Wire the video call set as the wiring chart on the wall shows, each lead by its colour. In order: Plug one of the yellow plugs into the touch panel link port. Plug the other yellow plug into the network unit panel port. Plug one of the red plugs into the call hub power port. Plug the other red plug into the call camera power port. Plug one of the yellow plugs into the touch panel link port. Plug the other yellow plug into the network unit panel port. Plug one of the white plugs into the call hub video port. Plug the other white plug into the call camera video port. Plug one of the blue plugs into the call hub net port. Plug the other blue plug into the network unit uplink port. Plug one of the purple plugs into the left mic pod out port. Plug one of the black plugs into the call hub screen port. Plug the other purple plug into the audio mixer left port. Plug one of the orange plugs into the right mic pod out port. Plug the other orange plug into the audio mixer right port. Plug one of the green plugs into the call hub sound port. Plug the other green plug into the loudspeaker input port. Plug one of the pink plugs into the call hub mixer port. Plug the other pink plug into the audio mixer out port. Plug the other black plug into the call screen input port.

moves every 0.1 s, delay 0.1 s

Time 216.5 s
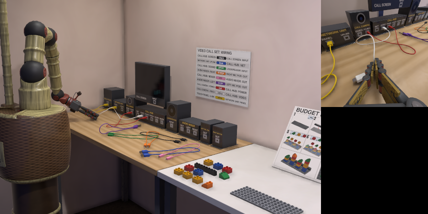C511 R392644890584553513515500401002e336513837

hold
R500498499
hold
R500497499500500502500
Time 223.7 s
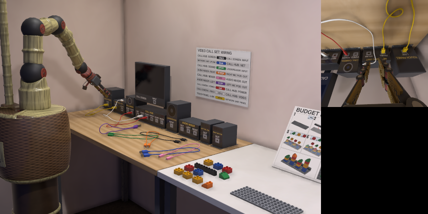C511 R409614926554574540441500581027e352496820

R502484500489507516500
R504485501490507517500
R504487501491506516503
R503489501493505514500
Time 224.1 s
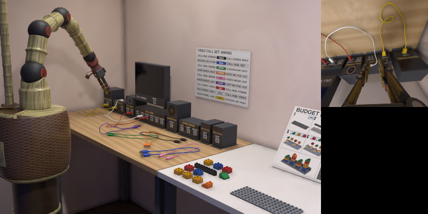C511 R410608927538590522449500586027e358485828

R502492501495503510500
R501495500497502505500
R500497499499501502500
hold
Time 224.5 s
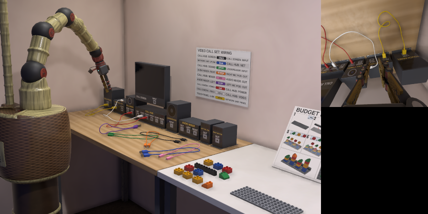C511 R410606927528595514453501588030e362485832

hold
hold
hold
R504499501500507501500
R508499503500516502503
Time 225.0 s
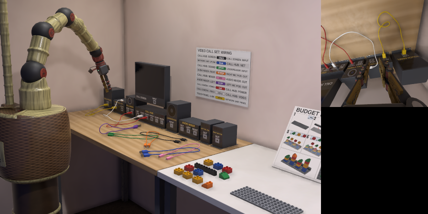C511 R410606927527595514453501588030e363485832

R512500504500523502500
R515500505500527503504
R516501506500529504500
R517500506500531504506
